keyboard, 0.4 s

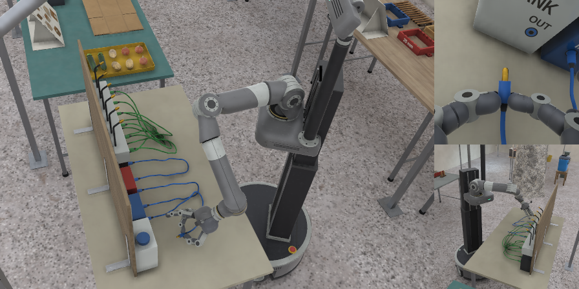R 2 1584 951, -71 69 -12, -49 -36 79, 7, tips 0 -19 158, 30 94 176, 0 11 161, -30 94 176. Base. Camera 2454, 7 73 68, 100 -9 0

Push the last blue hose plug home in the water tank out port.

> a30 f1 i8 e9 j4 x7
